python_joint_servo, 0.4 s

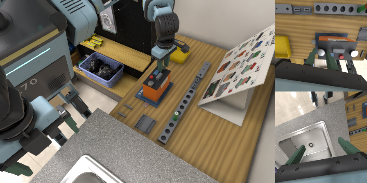R joints 136 26 -85 93 -68 104 -109, 461 -101 328, 0 0 -100, 0 100 0, 110. L joints -12 107 28 117 99 -77 -149, 401 417 128, 0 0 -100, -8 -100 0, 33. Torso joints 440. Base. Camera 701 -58 692, -42 42 -80, 76 65 -6
right.servo_j([2.375, 0.455, -1.476, 1.630, -1.180, 1.811, -1.901])
right.gripper.move(0.110)
left.servo_j([-0.204, 1.866, 0.488, 2.048, 1.728, -1.338, -2.607])
left.gripper.move(0.033)
torso.move(0.440)
base.move(0.000, 0.000, 0.000)

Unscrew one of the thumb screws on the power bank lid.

left.servo_j([-0.210, 1.867, 0.485, 2.047, 1.724, -1.330, -2.607])
left.gripper.move(0.012)
